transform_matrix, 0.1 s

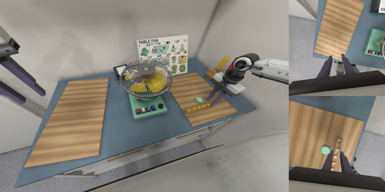R 377 -505 68, 1 0 -100, -99 -13 -1, 26. L 420 260 314, 0 0 -100, 35 -94 0, 39. Base. Head -15 50. Camera 144 -21 534, 62 -17 -76, -27 -96 0
right matrix: 0.130 -0.991 0.006 0.377 -0.991 -0.130 0.004 -0.505 -0.003 -0.007 -1.000 0.068; gripper: 0.026
left matrix: 0.938 0.347 0.000 0.420 0.347 -0.938 -0.001 0.260 0.000 0.001 -1.000 0.314; gripper: 0.039
base: 0.000 0.000 0.000
head: -0.270 0.869

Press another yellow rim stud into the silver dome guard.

right matrix: 0.131 -0.991 0.005 0.375 -0.991 -0.131 0.001 -0.508 0.000 -0.005 -1.000 0.066
left matrix: 0.938 0.347 0.000 0.420 0.347 -0.938 0.000 0.260 0.000 0.000 -1.000 0.314
head: -0.268 0.868
